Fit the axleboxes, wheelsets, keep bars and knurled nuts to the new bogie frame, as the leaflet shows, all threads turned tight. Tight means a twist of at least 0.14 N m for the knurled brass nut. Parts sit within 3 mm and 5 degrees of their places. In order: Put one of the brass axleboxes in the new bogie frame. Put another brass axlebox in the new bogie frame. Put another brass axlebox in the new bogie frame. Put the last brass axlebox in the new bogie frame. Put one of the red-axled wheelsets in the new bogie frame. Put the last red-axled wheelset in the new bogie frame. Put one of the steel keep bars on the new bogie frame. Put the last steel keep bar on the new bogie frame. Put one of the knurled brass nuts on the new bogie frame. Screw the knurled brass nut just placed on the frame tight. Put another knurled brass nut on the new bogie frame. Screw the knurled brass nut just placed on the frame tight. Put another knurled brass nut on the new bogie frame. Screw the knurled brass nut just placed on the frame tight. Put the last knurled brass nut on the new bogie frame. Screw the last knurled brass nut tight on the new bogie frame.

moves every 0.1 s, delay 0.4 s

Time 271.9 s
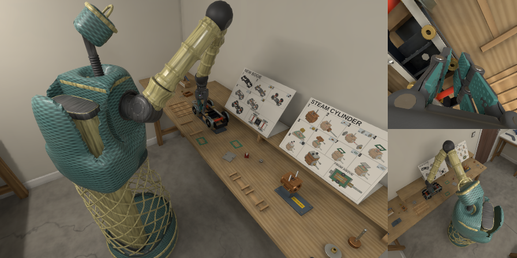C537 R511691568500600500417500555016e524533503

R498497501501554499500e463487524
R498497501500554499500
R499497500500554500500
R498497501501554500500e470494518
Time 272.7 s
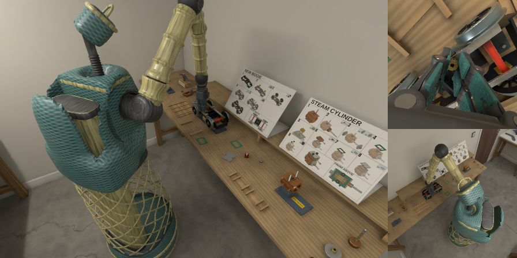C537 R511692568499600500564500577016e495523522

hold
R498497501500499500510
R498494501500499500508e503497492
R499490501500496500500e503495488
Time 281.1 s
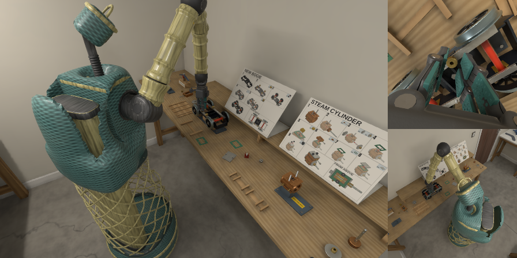C537 R511689568500600500525500597024e509525511

R500500500500447500500e537524474
R499500500499447500500
R499500499499446500500e531525479
R500500500499446501500
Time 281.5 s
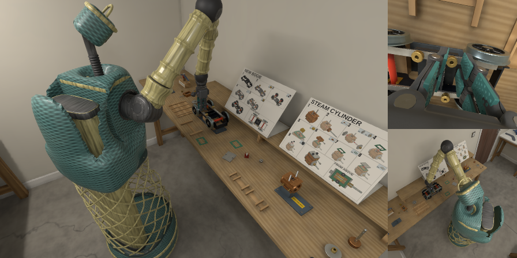C537 R511689568500600500445500583024e526533500

R500500500499447501500e525524482
R499501500500447500500
R499501500500447500500e519522487
R499500501499448500500
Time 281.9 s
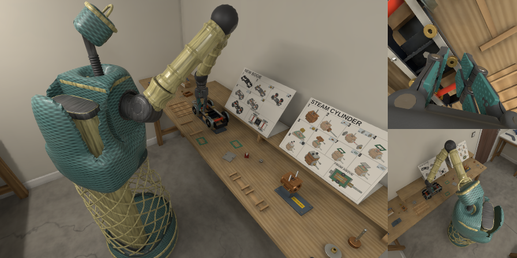C537 R510689568500600500401500515024e540544490

R499500500499449500500e515520490
R499500500500449500500
R500499500500449501500e512518490
R499499500499448500500e512517492
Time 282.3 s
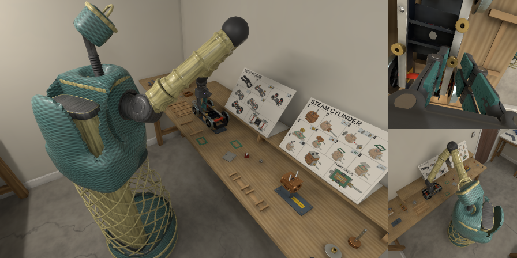C537 R511689568500600500421500438024e548553485

R499500500499448500500
R500500500499449500500e509514493
R499500501500449501500
R499500500500449501500e508513493
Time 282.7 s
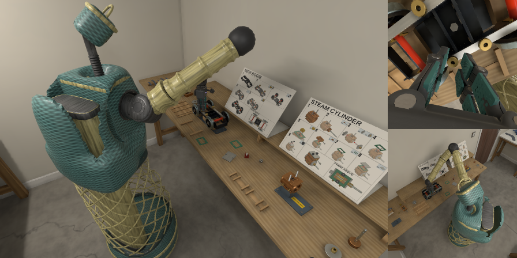C537 R511689568500600500488500401024e554561480

R500500500500449500500e510518493
R500501500499455500500e510519494
R499505500499474500500
R499506500
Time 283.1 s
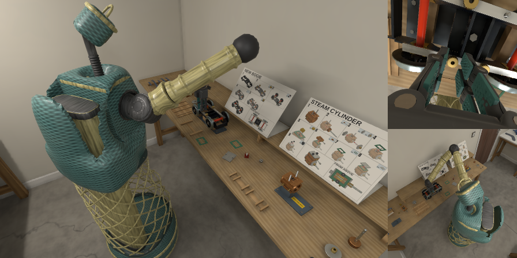C537 R511689568500600500563500422024e558567477

R499504500
hold
hold
R500500500501500500476
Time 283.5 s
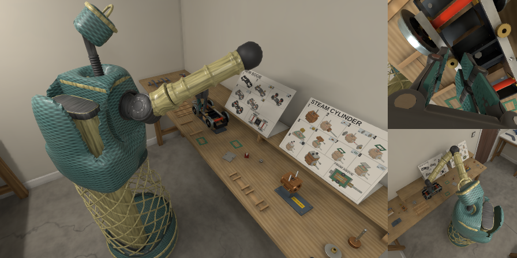C537 R511690568500600500593500464024e560572477

hold
R499499500500500500500
R498499501
R498499501500505500500e497494503
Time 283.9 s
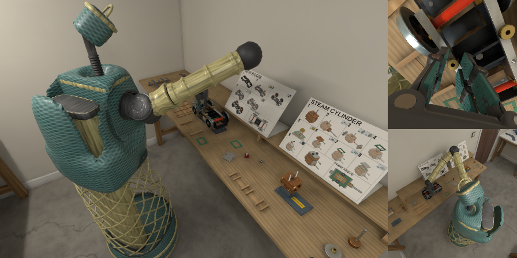C537 R511691568500600500593500464024e561573477

R498499501500524500500e488479510
R499499501500543500500
R498499501501551499500
R498499501501552499500e491485508
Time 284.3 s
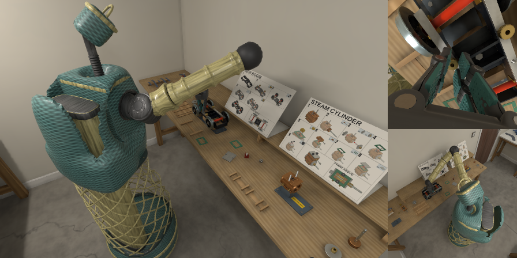C537 R511691568500600500593500463016e560572477

R499499501501552500500
R499499501501552500500e491486507
R498499501501552500500
R499499501501553500500e487483509
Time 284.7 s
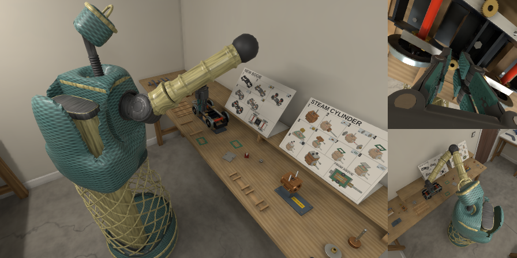C537 R511691568501600500553500415016e555563481

R499499501500552500500e487483510
R499499501500552500500
R499499501501553499500e483480512
R499499501501554499500
